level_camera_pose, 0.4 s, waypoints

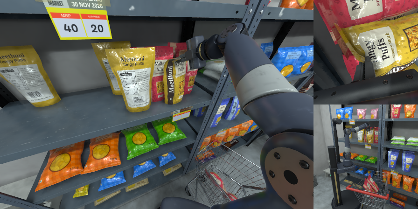R 107 133 523, -53 41 74, 24 91 -34, 2. Base. Head 13 38. Camera 1616, 0 61 79, 100 0 0
R527533381447541574524591466002 B500500500 E500500

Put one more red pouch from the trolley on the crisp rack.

R528534381449548572528588461000 E499500
